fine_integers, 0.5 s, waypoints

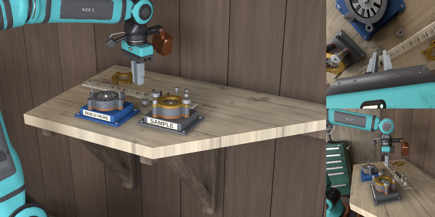R 484 -185 85, 0 0 -100, 49 87 0, 15. Camera -925 -918 712, 83 38 -42, 41 -91 -2
48390,-18532,8474,-8008,-30333,46,1470

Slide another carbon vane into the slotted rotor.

54224,-20800,3601,-1635,-31369,40,1470
